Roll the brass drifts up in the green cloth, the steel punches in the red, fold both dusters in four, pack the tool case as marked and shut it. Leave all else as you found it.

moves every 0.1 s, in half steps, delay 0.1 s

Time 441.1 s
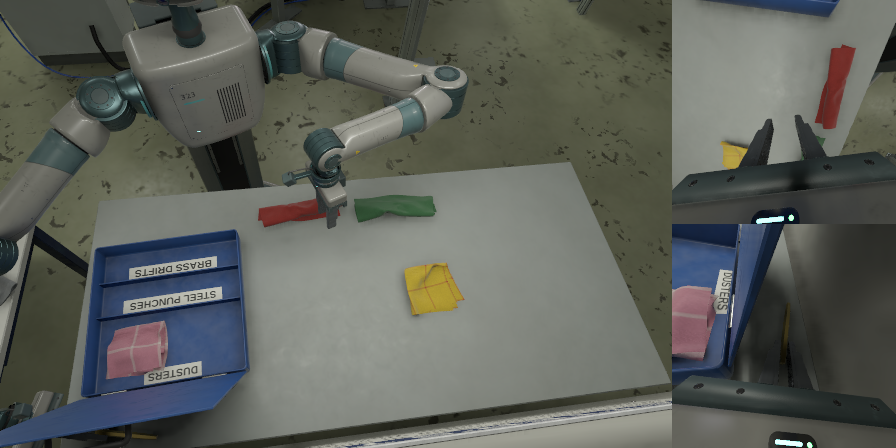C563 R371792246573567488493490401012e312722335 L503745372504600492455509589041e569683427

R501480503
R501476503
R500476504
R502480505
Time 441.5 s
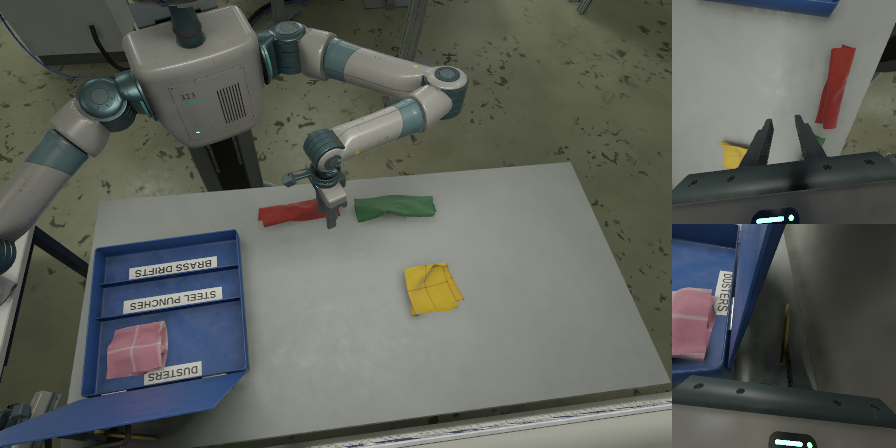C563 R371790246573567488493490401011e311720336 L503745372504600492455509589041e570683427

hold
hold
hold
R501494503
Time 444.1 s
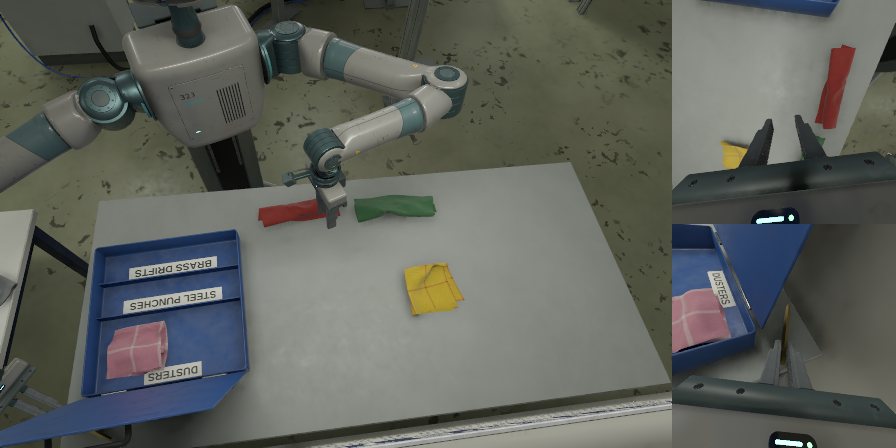C563 R348784255565567463459489409011e284708359 L503745372504600492455509589041e570683427

R457484531500522500500
R458482534500522500500
R460482535500522500500
R459478537500522500500
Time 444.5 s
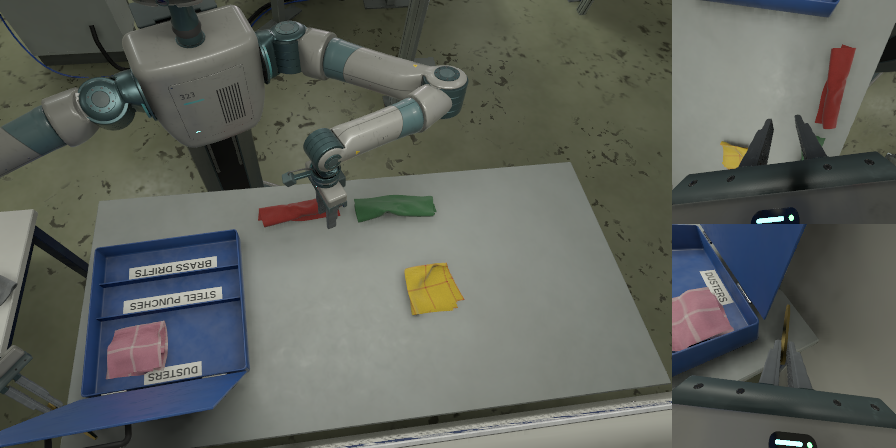C563 R341782259560567456449489415011e278703366 L503745372504600492455509589041e570683427

R461478538500520500500
R460476539499520497500
R463476541499520497500
R463476541498520499500e473470552
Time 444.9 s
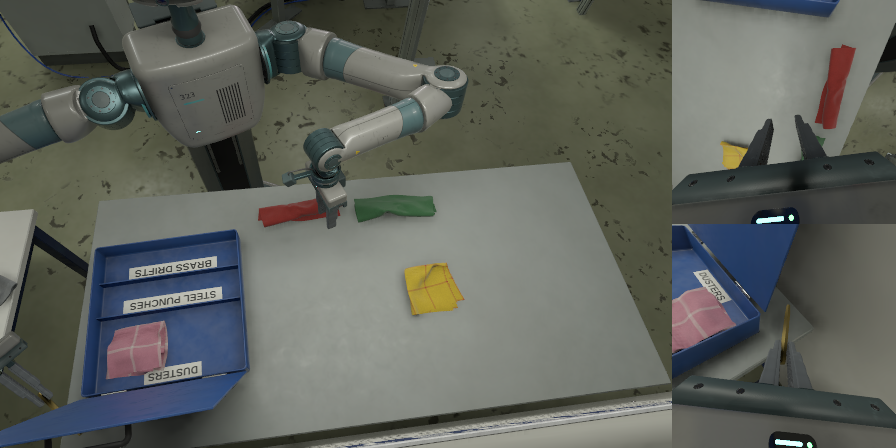C563 R335779264555567449439490421011e274697374 L503745372504600492455509589041e570683427

R465476542500520500500e476468551
R467474543500520500500e478466552
R472470546500518500500e482464545 L504498505
R476468551500514500500 L507498508500500500503
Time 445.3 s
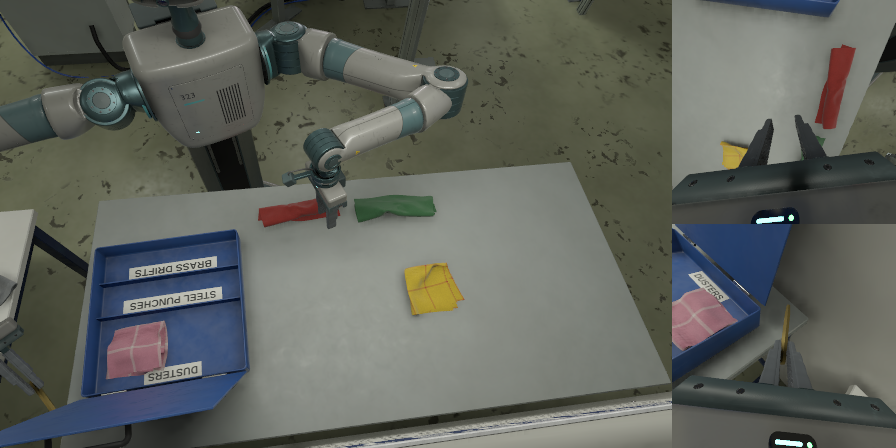C563 R329776270549567443431490428011e270692382 L503745372504600492455509589041e570683427

R483462559498502499500 L514500519503500502500
R490458568498490499500 L523500529505500503500
R498454574498480499500 L530500537507500504500
R505452576501474498500 L532498541507500504505
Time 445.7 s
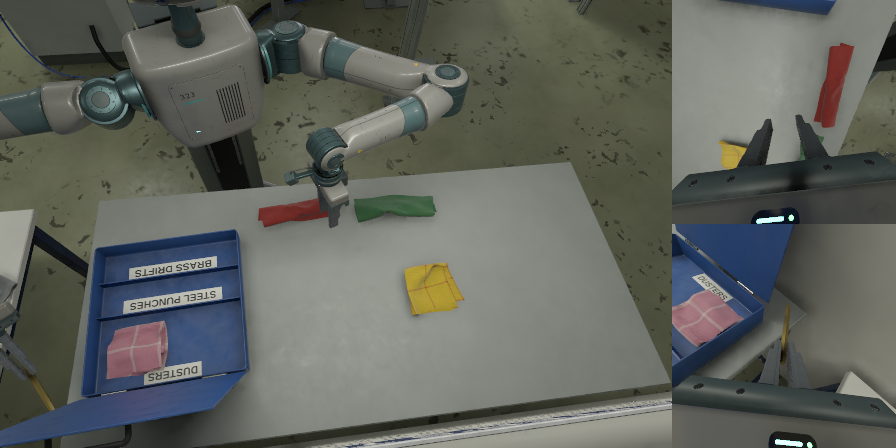C563 R326771279548567443430489429011e267687391 L505745375503600494455507589044e571684431

R512452578501470498500 L534498542507500504500
R519454577501470498500 L533500544507500504500
R532456578498468499500 L536500543505500503500
R549460576498468499500 L536500543505500503503
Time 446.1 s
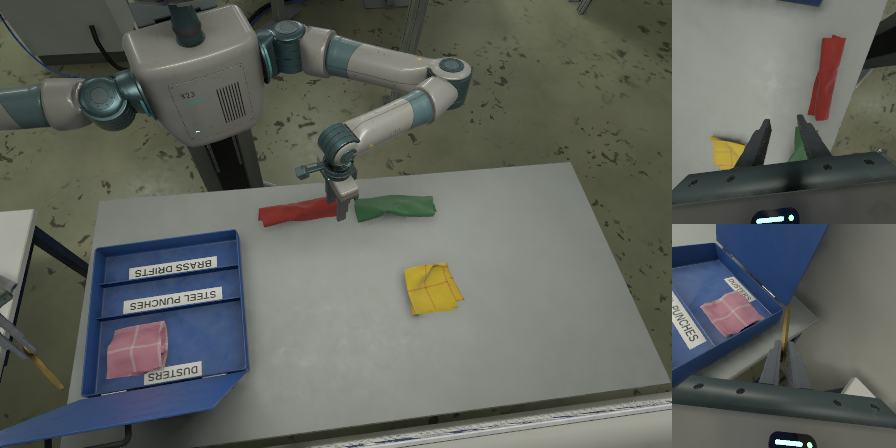C563 R328765290556567451441490420011e265687399 L510745381501600498455503589049e575685438

R572468568498468499500 L537500541
R592476556500468500500 L535502540
R606484548500468500500 L534502537
R607490539500470500500 L532504534
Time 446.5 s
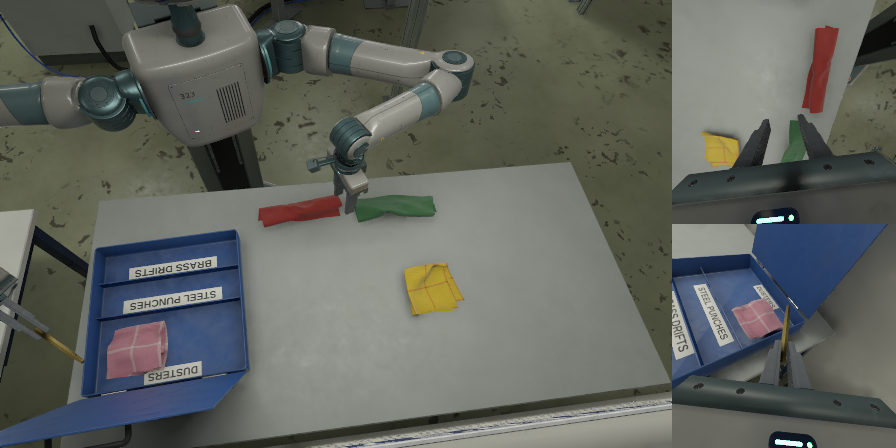C563 R338760300563567460455489411011e265687400 L515746386500600499454501589052e578686446

R582492530 L523502524
L514500517
R522494510499494497500
R508496507
